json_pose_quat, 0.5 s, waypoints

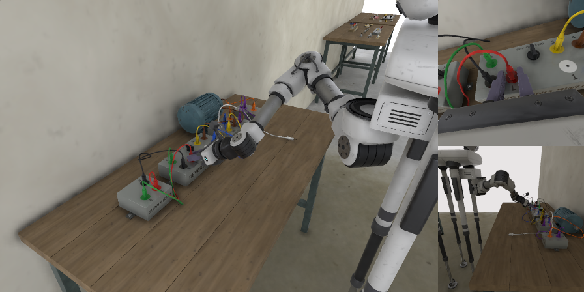R 758 44 77, 88 -1 -48, -1 -100 0, 24. Base. Camera 229 742 646, 44 -73 -52, -86 -52 0
{"arm": {"position": [0.758, 0.044, 0.077], "rotation": [0.002, 0.861, -0.002, 0.508], "gripper": 0.024}, "base": [0.000, 0.000, 0.000]}

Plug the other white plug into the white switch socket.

{"arm": {"position": [0.704, 0.016, 0.107], "rotation": [-0.002, 0.892, 0.005, 0.452]}}
